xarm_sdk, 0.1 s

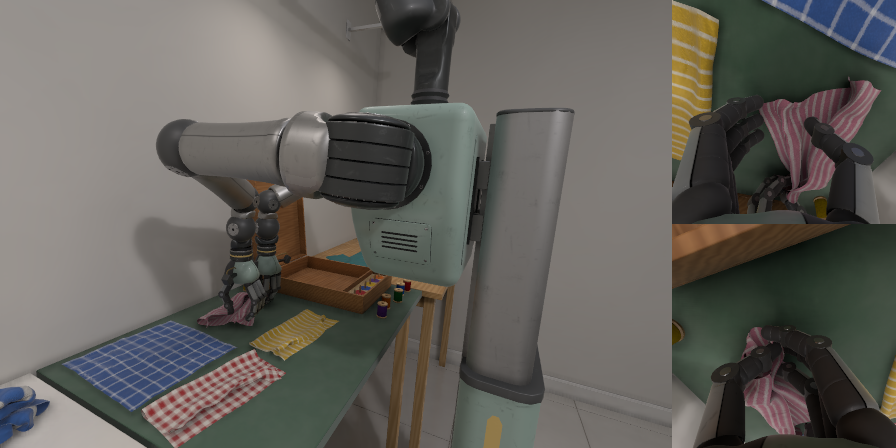R 558 -168 18, 0 0 -100, -98 18 0, 0, tips 0 -12 142, 23 -14 139, 0 4 146, -23 -15 138. L 521 -22 39, -2 0 -100, 97 26 -2, 47, tips 0 33 145, 23 -32 147, 0 -32 146, -23 -31 147. Base. Camera -90 622 437, 45 -88 -16, -88 -47 5
right.set_servo_cartesian([557.8, -168.3, 17.6, 179.8, -0.1, -100.2])
right.set_gripper_position(0)
right.move_thumb(0.0, -11.6, 142.1)
right.move_index(23.0, -14.1, 138.6)
right.move_middle(0.0, 3.9, 146.0)
right.move_ring(-23.0, -15.1, 138.3)
left.set_servo_cartesian([521.5, -21.9, 39.2, -179.0, -0.3, 105.0])
left.set_gripper_position(317)
left.move_thumb(0.0, 33.1, 145.1)
left.move_index(23.0, -31.7, 146.8)
left.move_middle(0.0, -31.7, 146.4)
left.move_ring(-23.0, -31.2, 146.6)
base.move(0.0, 0.0, 0.0)

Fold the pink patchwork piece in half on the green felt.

right.set_servo_cartesian([557.2, -168.5, 16.0, 179.7, -0.2, -100.2])
right.move_thumb(0.0, 11.9, 127.3)
right.move_index(23.0, -14.1, 138.0)
right.move_middle(0.0, -16.5, 136.7)
right.move_ring(-23.0, -16.1, 137.6)
left.set_servo_cartesian([523.0, -30.2, 35.5, -178.9, -0.3, 111.4])
left.set_gripper_position(292)
left.move_thumb(0.0, 30.4, 144.6)
left.move_index(23.0, -30.0, 146.8)
left.move_middle(0.0, -30.9, 146.4)
left.move_ring(-23.0, -30.0, 146.6)
